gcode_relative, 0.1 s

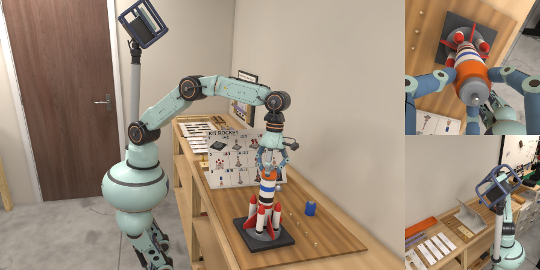R 417 -478 1148, -6 -11 -99, -99 12 5, 44, tips 0 -31 145, 26 14 145, -26 15 145. Base. Camera -28 -1268 1595, 22 91 -34, 97 -23 2

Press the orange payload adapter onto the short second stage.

G91 G1 X-0.1 Y0.0 Z-3.3 A0.0 B0.0 C0.0 S29.1
